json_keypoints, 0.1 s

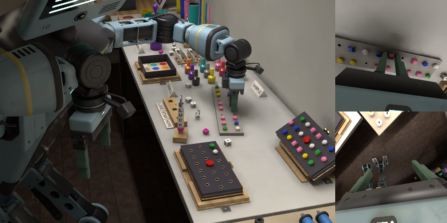R 332 -314 260, 0 0 -100, 0 -100 0, 110. L 556 391 29, 0 0 -100, 23 -97 0, 23. Base. Camera 670 -1060 827, -21 84 -50, 97 24 0
{"right": {"points": [331.8, -314.3, 379.9, 331.8, -249.3, 259.9, 331.9, -379.3, 259.9]}, "left": {"points": [556.8, 390.7, 149.4, 561.3, 370.0, 29.4, 551.4, 411.7, 29.4]}, "base": [0.0, 0.0, 0.000]}

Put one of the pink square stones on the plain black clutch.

{"right": {"points": [331.8, -314.4, 379.9, 331.9, -249.4, 259.9, 331.9, -379.4, 259.9]}, "left": {"points": [556.5, 390.6, 145.8, 561.2, 369.8, 25.8, 551.2, 411.5, 25.8]}, "base": [0.0, 0.2, 0.000]}
